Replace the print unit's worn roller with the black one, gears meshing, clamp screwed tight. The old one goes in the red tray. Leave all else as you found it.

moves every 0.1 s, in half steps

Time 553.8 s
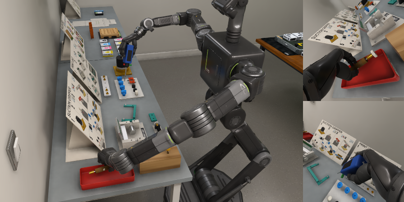C534 R467671627487592464413472460036t515520624i524571625m506571625r490543556l478542551e567630682 L459724458475596515543525413015t515469624i524439625m506438625r490457556l478458551e543644437

hold
hold
hold
Rm500481492
L503496497
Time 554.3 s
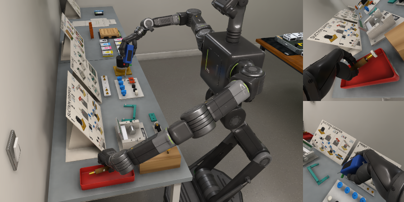C534 R467671627487592463413472460036t515520624i524571625m506571625r490543556l478542551e567630682 L459725458475596515543525413015t515469624i524439625m506438625r490457556l478458551e543644437

hold
hold
L502496499
hold
hold
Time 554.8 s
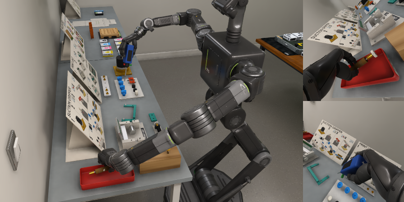C534 R467671627487592463413472460036t515520624i524571625m507571625r490543556l478542551e567630682 L459724458475596515543525413015t515469624i524439625m506438625r490457556l478458551e544644437

hold
L502516499499504502500
L504534501499506504500e500540508
L503546503
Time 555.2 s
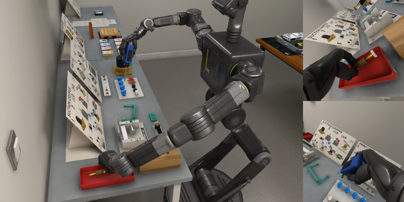C534 R467671627487592463413472460036t515520624i524571625m507571625r490543556l478542551e567630682 L459729458474595515540525412015t515469624i524439625m506438625r490457556l478458551e543648438

L502544501
L502534501
L502524499t501490497i499505499m500505498
L502512499t500497499i500502499m500502499
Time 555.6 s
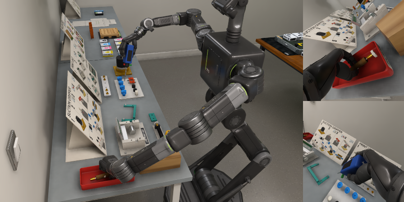C534 R467671627487592463413472460036t515520624i524571625m507571625r490543556l478542551e567630682 L459735458473595515540525412015t515469624i523439625m506438625r490457556l478458551e542655441

L502506499t500501500i500499500m500499500
Li500499500m500499500
Lt500502500i500498500m500498500
Lt500503501i500498500m500498500
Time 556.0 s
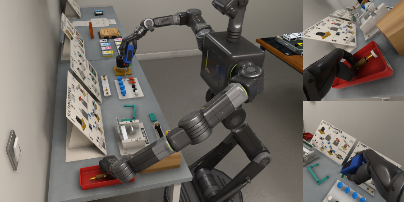C534 R467671627487592463413472460036t515520624i524571625m507571625r490543556l478542551e567630682 L459736458473595515540525412019t515469624i524436626m506435626r490457556l478458551e542655441

Rt505539486 Lt500507501i500495500m500495500r500501501l500501501
Lt500508501i500495500m500496500r500501502
Lt500509501i500497500r500502506l500501504
Lt500510501r500501504l500501503
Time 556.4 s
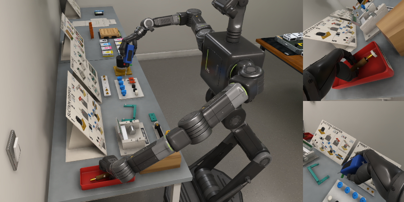C534 R467671627487592463413472460036t516520624i524571625m507571625r490543556l478542551e567630682 L459735459473595515540525412025t515471624i524431626m506431626r490459560l478460553e542655441

L503492495t500510501r500501507l501501506
L503468495t501510501
L503436497r500501504l501501504
L504406501502498501500t500498500l500500502
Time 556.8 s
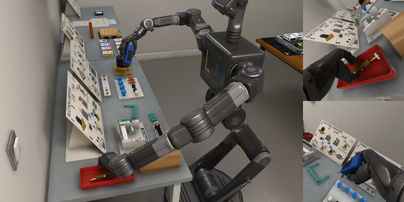C534 R467671627487592464413472460036t516520624i524571625m507571625r490543556l478542551e567630682 L459728458473595515540525412035t516481625i524431626m506431626r490460565l479461559e543650438

L512392509502494501500t500497500i500497500m500498500l500500501
L526390525504486501500e549414445
L541408542508478500500i500498500
L551430557510468501500
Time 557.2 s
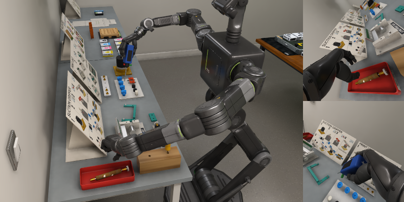C534 R467671627487592463413472460036t516520624i524571625m507571625r490543556l478542551e567631682 L464708464471595515550528418034t515478625i524429626m506429626r490460566l479461559e553633428

L560456565512464501500
L562476570512464501500
L562490570512464501500
L561498569512462501500
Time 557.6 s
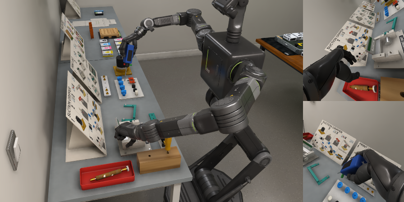C534 R467671627487592463413472460036t516520624i524571625m507571625r490543556l478542551e567631682 L476704478467593514569534436034t515478625i524429626m506429626r490460566l479461559e563626421

L563502568511462499500
L561500567511462499500
L561500569510462501500
L561500567512462501500
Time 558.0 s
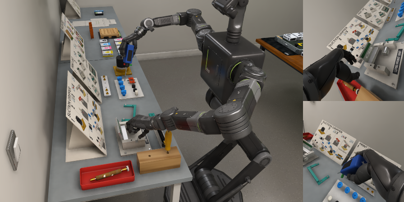C534 R467671627487592463413472460036t516520624i524571625m507571625r490543556l478542551e567631682 L488704492464592511583538459034t515478625i524429626m506429626r490460566l479461559e566630419

L561500567512462501500e474546514
L559500567510462501500e454544525
L557500566510462503500e438550540
L557502566510462501500
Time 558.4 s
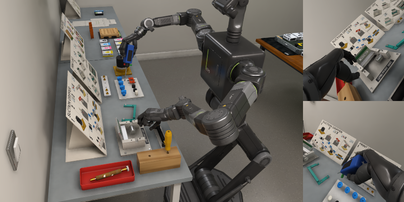C534 R467671627487592463413472460036t516520624i524571625m507571625r490543556l478542551e567630682 L499704506460591509590541485034t515478625i524429626m506429626r490460566l479461559e559640424

L557500566510462501500
L559502567510462501500
L559514567510462503500e423596606
L558534565510462503500e436606618
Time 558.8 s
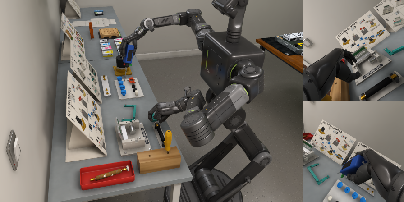C534 R467671627487592463413472460036t516520624i524571625m507571625r490543556l478542551e567630682 L511706519458591505590541512034t515478625i524429626m506429626r490460566l479461559e544656439

L548558556508468500500e461604610
L534578538504478499500e492590579
R501494496 L518580519502488501500e507564545
L507566506e511538521
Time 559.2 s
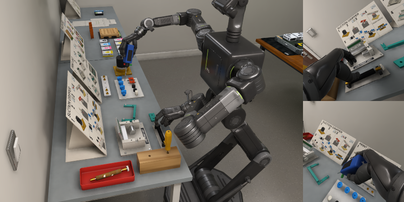C534 R467671627486592463413471460036t516520624i524571625m507571625r490543556l478542551e567630682 L517720526457590503588541526034t515478625i524429626m506429626r490460566l479461559e541674455

L502542499
L501520498
hold
hold
